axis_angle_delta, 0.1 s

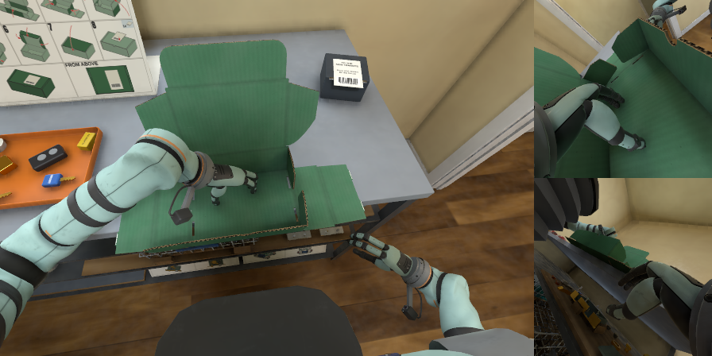R 264 -251 747, 55 67 -50, 32 38 87, 39, tips 13 15 104, 18 66 105, 3 68 105. L 391 16 834, 1 0 -100, -27 96 0, 69, tips 12 2 104, 17 -80 105, 3 -79 104. Base. Head -8 50. Camera 157 -12 1302, 50 -9 -86, -14 -99 2

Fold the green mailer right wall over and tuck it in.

right position: 0.7 0.0 -0.6; rotation: -0.47 0.87 -0.14 0.2; gripper: 4.5; thumb: 0.0 -0.5 0.0; index: 0.0 0.3 0.0; middle: 0.0 0.1 0.0
left position: 0.0 0.1 -0.8; rotation: 0.03 0.99 -0.16 0.2; gripper: 6.8; thumb: 0.1 -0.1 0.0; index: 0.0 0.0 0.0; middle: 0.0 0.0 0.2
